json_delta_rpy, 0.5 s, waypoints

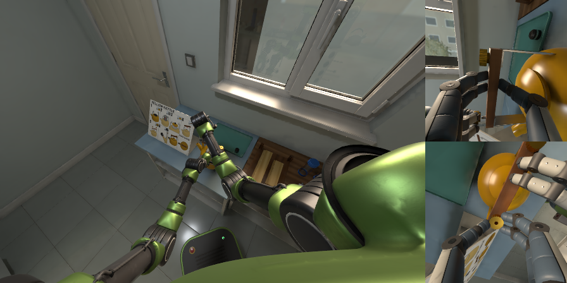R 668 -148 212, 0 -2 -100, -95 33 0, 15, tips 0 -18 145, 12 17 146, -12 13 145. L 596 -202 171, 65 -75 -14, -9 11 -99, 11, tips 0 9 141, 12 -19 145, -12 -19 145. Base. Head -18 52. Camera 102 -23 926, 58 -19 -79, -31 -95 0

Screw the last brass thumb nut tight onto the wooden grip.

{"right": {"position": {"x": 1.9, "y": -0.6, "z": -10.0}, "grip": 0.01, "thumb": {"thumb_x": 0.0, "thumb_y": 5.7, "thumb_z": -2.0}, "index": {"index_x": 0.0, "index_y": -7.9, "index_z": -2.6}, "middle": {"middle_x": 0.0, "middle_y": -2.2, "middle_z": -0.7}}, "left": {"position": {"x": -1.3, "y": 2.2, "z": -10.3}, "rotation": {"roll": 0.7, "pitch": 0.9, "yaw": 0.0}, "grip": 0.00, "thumb": {"thumb_x": 0.0, "thumb_y": -11.2, "thumb_z": -5.2}, "index": {"index_x": 0.0, "index_y": 23.7, "index_z": -10.8}, "middle": {"middle_x": 0.0, "middle_y": 24.8, "middle_z": -11.8}}, "base": {"forward": 0.4, "left": 0.4, "turn_left": 0.0}}
